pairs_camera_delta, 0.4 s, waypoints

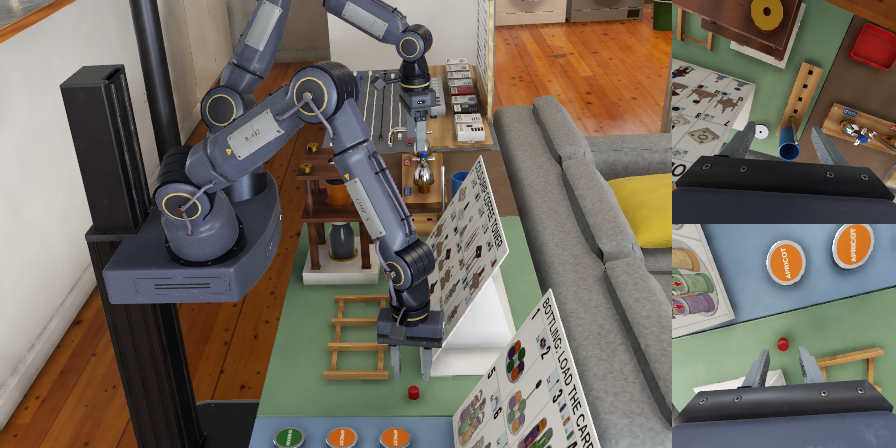R 135 263 1376, 7 88 46, -97 -4 22, 41. L 183 -196 1786, 6 89 46, -16 -45 88, 80. Base. Camera 933, -7 -88 -46

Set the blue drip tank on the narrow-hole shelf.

R: position x=+1 y=-1 z=+1 | L: position x=+126 y=+66 z=+83 rotation rx=-0.4 ry=-7.4 rz=-4.3 | base forward=+0 left=+0 turn_left=+0.0
